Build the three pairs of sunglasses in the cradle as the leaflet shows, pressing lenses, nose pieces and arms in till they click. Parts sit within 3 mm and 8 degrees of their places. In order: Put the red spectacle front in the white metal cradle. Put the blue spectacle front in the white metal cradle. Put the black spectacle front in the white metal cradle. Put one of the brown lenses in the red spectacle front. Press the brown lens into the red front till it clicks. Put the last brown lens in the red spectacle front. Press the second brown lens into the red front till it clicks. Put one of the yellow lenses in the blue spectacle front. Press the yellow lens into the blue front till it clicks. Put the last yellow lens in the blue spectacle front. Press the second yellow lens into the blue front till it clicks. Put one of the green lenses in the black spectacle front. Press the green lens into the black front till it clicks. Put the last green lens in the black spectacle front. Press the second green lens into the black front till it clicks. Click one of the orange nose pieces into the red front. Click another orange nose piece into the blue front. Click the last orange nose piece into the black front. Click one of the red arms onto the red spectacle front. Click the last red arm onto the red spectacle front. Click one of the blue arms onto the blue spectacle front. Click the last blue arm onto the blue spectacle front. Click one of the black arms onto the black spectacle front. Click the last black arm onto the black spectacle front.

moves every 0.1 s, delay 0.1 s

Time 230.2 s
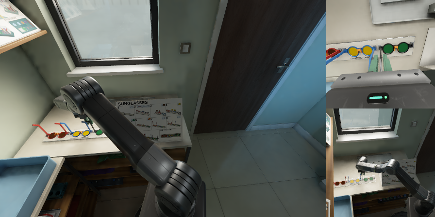C542 R380665398500600500600500509013e437563340 E512542

R506445503500499499500
R513454509500495499500
R526471518500481500500
R538486527500467500503
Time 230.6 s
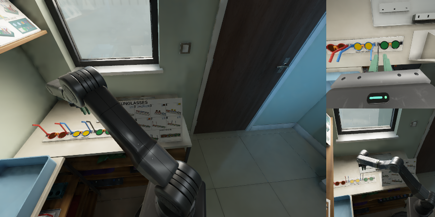C542 R386642403500600500597500522013e446551339 E512542

R544497530500458500500
R544501529501454500500
R542503526501453501500
R539502523501453501504
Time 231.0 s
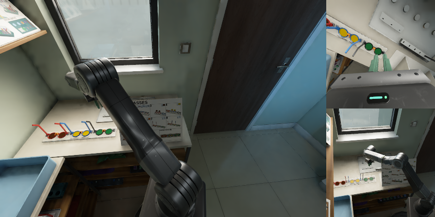C542 R402642414499600501569500572016e452548343 E512542

R538502520501452500500
R537502518501452500500
R537502518500453500500
R538502517500453500500
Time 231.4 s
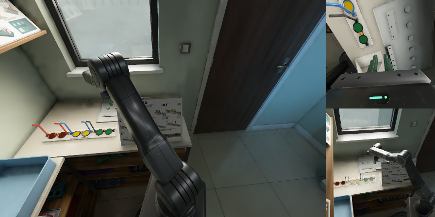C542 R418644423498600500505500600017e461546349 E512542

R539501516500452500500
R540501515500452501503
R542502513500453501500
R544502513500453500500
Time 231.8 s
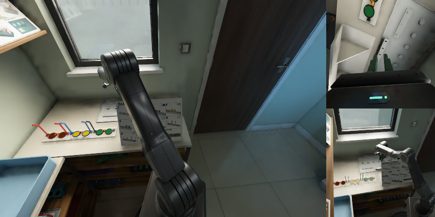C542 R435645430497600498438500579017e468545354 E512542

R548502513500452500500
R551503513500453500500
R551506512500456500500
R548509510500461500500
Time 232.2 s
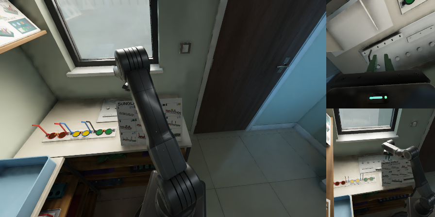C542 R459647437499600496401500512020e480544360 E512542

R535513507500476500500
R520514504500491500500
R508510501
R503503499
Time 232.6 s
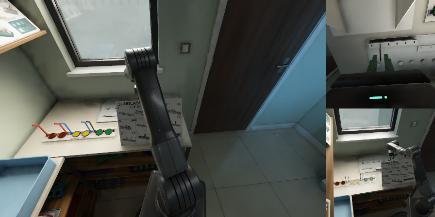C542 R469652439500600496400500490020e484546363 E512542

hold
hold
hold
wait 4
R501508499
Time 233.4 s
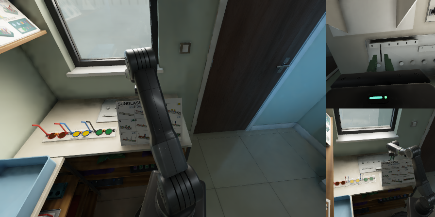C542 R469653439500600496400500490020e484546363 E512542

R501519500499500500500
R501528499
R501532498
R501532497500500500500
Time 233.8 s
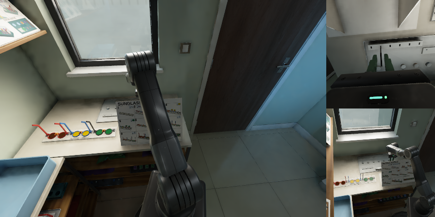C542 R469662440500600495400500490020e483550366 E512542

R501529497
R501522497
R501515498
R501508498
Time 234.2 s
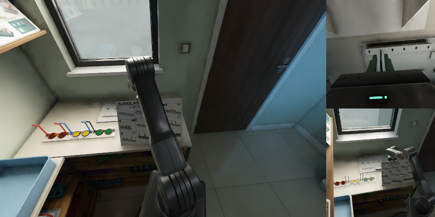C542 R469674439501600494400500490020e481556370 E512542

hold
hold
R500498499500500500480
hold
hold
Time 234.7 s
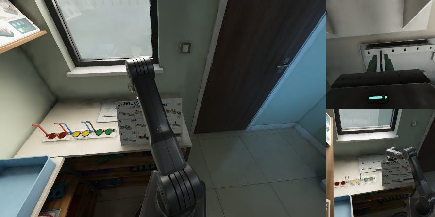C542 R469675439501600494400500490019e481557371 E512542

hold
hold
hold
R501489499502500500500
R501478498504500501500
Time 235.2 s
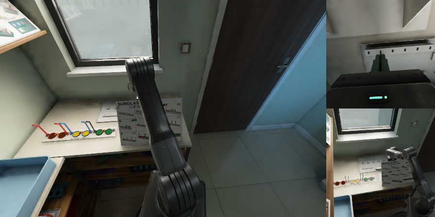C542 R469675439501600494400500490004e481557371 E512542

R500468497504500501500
R498464498502501500500
R488464498500508500500
R476467497500517500500
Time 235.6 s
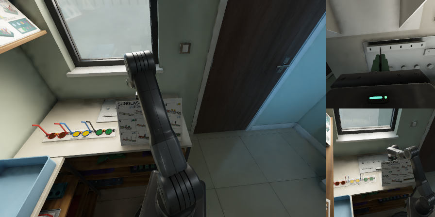C542 R469663438500600499400500491004e482549365 E512542

R463478496500530500500
R456489496500541500500
R457496494500546500500
R462497492500548500500
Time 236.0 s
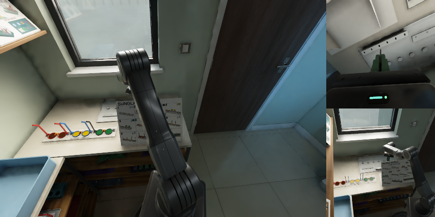C542 R454653437500600499406500533004e476547361 E512542

R466497490500549500500
R469497489500548500500
R471497488500548500500
R472497487500548500500
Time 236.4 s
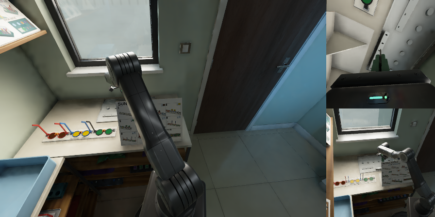C542 R439652434500600499451500587004e469549358 E512542

R473497484500548500500
R474497481500548500500
R474496479500548500500
R474496477500548500500
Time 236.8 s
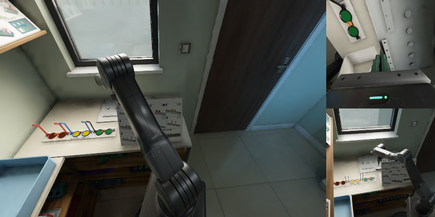C542 R426652427500600500521500598004e463549354 E512542

R475497473500548500500
R475497469500548500500
R477498464500547500500
R480501462500544501500
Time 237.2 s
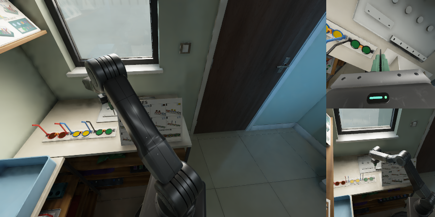C542 R415651416500600500581500559004e458547347 E512542

R490510468500533501500
R501520477500521500500
R509523487499510500500
R511521494
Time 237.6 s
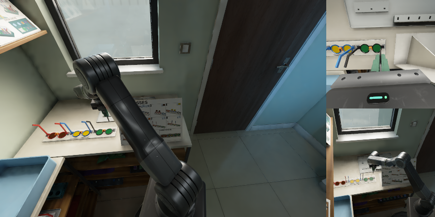C542 R410655403500600500599500513004e455544341 E512542

R508512499500501500500
hold
hold
R501499499
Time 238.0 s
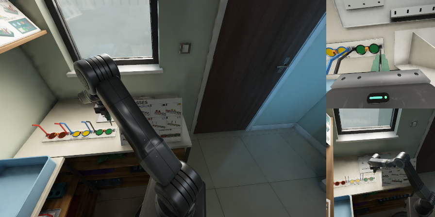C542 R413661402500600500600500509004e455545342 E512542

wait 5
R500511498
R500522498
R500522499
R501514499
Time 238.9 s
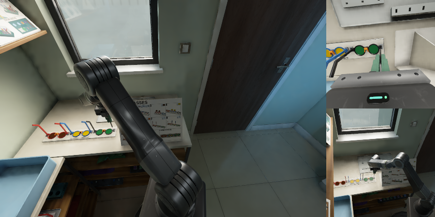C542 R413666402500600500600500509004e453548343 E512542

R501509499501499501500
R501507499
R501506499500500500500
R501504499
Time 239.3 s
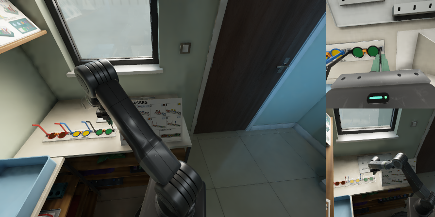C542 R413671401500600500599500510004e452550344 E512542

R501502499
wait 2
R501503499
R501506499
R501508499
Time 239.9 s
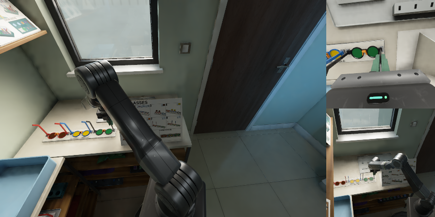C542 R413673402500600500600500510004e451551345 E512542

R501510499
R501510499
hold
hold
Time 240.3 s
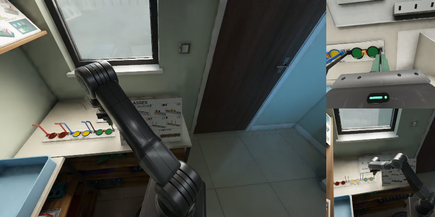C542 R412673402500600500599500510004e450551346 E512542

R501505499
R501500499500500500510
R501499499500500500509
hold
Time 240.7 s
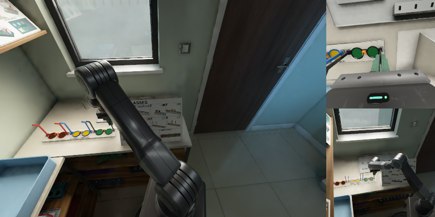C542 R413673402500600500599500510004e451551345 E512542

hold
hold
hold
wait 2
R501488499
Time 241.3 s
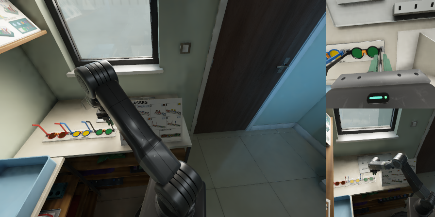C542 R413673401500600500600500510013e451551345 E512542

R501474499
R501460499
R501450499
R503446496
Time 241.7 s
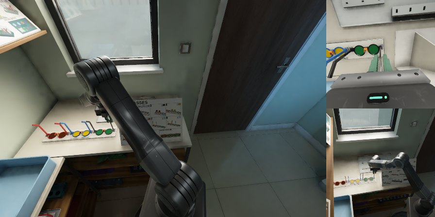C542 R413663401500600500600500510013e454545342 E512542

R505449493500500500521
R507463490
R509478488500500500540
R512487484500500500540
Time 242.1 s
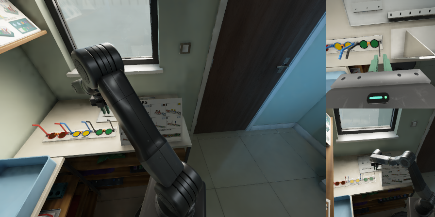C542 R415642399500600501599500510013e461535335 E512542

R514489482500500500540
R516491480500500500540
R516492480500500500540
R514492481500500500540
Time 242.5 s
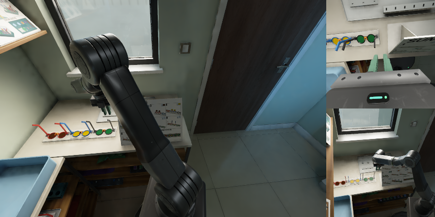C542 R420638392500600501600500510026e467528329 E512542

R513492483499500499540
R511494486499500499540
R508496491500500500536
R504497495
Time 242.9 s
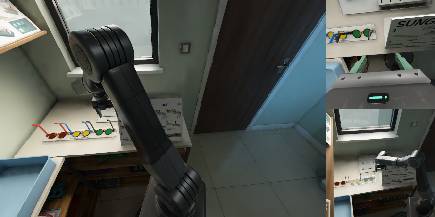C542 R425635385500600500600500510094e472523324 E512542

hold
hold
hold
hold
